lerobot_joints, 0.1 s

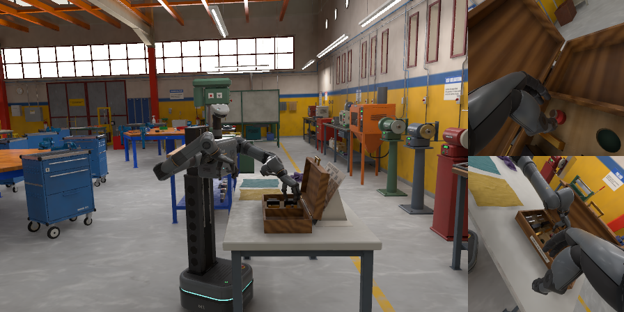R joints -35 69 65 127 118 -91 -30, 342 -419 1046, 1 1 -100, 65 76 1, 60, tips 17 9 124, 27 85 125, 6 85 125, -13 40 67. L joints 74 6 -68 71 33 -72 66, 627 -203 897, 7 -2 -100, -96 27 -7, 40, tips 17 -19 124, 26 -75 125, 6 -75 124, -13 -40 66. Torso joints 581. Base. Camera 1220 -2008 1429, -46 88 -15, 89 46 -3
{"right_j1.pos": -35.4, "right_j2.pos": 68.7, "right_j3.pos": 65.4, "right_j4.pos": 127.5, "right_j5.pos": 117.5, "right_j6.pos": -90.8, "right_j7.pos": -29.6, "right_grip.pos": 62, "right_thumb_x.pos": 16.8, "right_thumb_y.pos": 8.7, "right_thumb_z.pos": 123.6, "right_index_x.pos": 27.0, "right_index_y.pos": 84.6, "right_index_z.pos": 124.9, "right_middle_x.pos": 5.6, "right_middle_y.pos": 85.0, "right_middle_z.pos": 124.6, "right_ring_x.pos": -13.1, "right_ring_y.pos": 40.5, "right_ring_z.pos": 66.8, "left_j1.pos": 74.3, "left_j2.pos": 5.8, "left_j3.pos": -68.1, "left_j4.pos": 70.6, "left_j5.pos": 33.4, "left_j6.pos": -71.5, "left_j7.pos": 66.1, "left_grip.pos": 41, "left_thumb_x.pos": 16.6, "left_thumb_y.pos": -18.7, "left_thumb_z.pos": 123.5, "left_index_x.pos": 26.1, "left_index_y.pos": -74.7, "left_index_z.pos": 124.9, "left_middle_x.pos": 5.6, "left_middle_y.pos": -75.0, "left_middle_z.pos": 124.5, "left_ring_x.pos": -13.1, "left_ring_y.pos": -40.4, "left_ring_z.pos": 66.4, "t1.pos": 581.1, "forward.pos": 0.0, "left.pos": 0.0, "turn_left.pos": 0.0}

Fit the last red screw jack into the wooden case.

{"right_j1.pos": -35.4, "right_j2.pos": 68.8, "right_j3.pos": 65.4, "right_j4.pos": 127.5, "right_j5.pos": 117.5, "right_j6.pos": -90.8, "right_j7.pos": -29.6, "right_grip.pos": 62, "right_thumb_x.pos": 17.0, "right_thumb_y.pos": 8.8, "right_thumb_z.pos": 123.6, "right_index_x.pos": 26.6, "right_index_y.pos": 84.5, "right_index_z.pos": 124.9, "right_middle_x.pos": 5.6, "right_middle_y.pos": 85.1, "right_middle_z.pos": 124.6, "right_ring_x.pos": -13.1, "right_ring_y.pos": 40.5, "right_ring_z.pos": 66.9, "left_j1.pos": 74.6, "left_j2.pos": 5.9, "left_j3.pos": -67.6, "left_j4.pos": 70.9, "left_j5.pos": 33.7, "left_j6.pos": -72.2, "left_j7.pos": 65.9, "left_grip.pos": 41, "left_thumb_x.pos": 16.9, "left_thumb_y.pos": -18.6, "left_thumb_z.pos": 123.5, "left_index_x.pos": 26.0, "left_index_y.pos": -74.7, "left_index_z.pos": 124.8, "left_middle_x.pos": 5.6, "left_middle_y.pos": -75.1, "left_middle_z.pos": 124.4, "left_ring_x.pos": -13.3, "left_ring_y.pos": -40.2, "left_ring_z.pos": 66.3, "t1.pos": 581.1, "forward.pos": 0.0, "left.pos": 0.0, "turn_left.pos": 0.0}
